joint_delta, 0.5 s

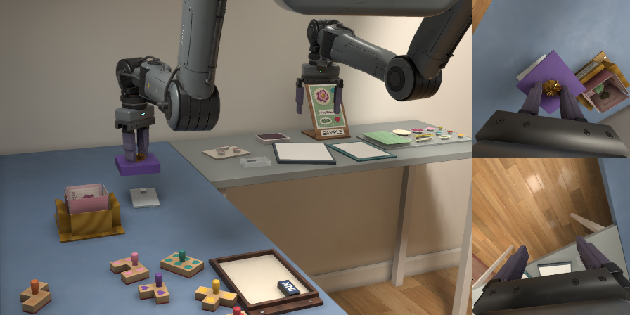R joints 23 -7 -21 81 8 -106 15, 531 -64 236, 0 0 -100, 0 100 0, 94. L joints 2 5 18 93 27 -98 8, 409 426 144, 0 0 -100, -80 60 0, 37. Torso joints 712. Base. Camera -984 275 561, 95 -7 -29, -7 -100 2

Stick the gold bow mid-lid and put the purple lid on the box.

R500500499500500500500500 L453482665543471498384497 B500500500
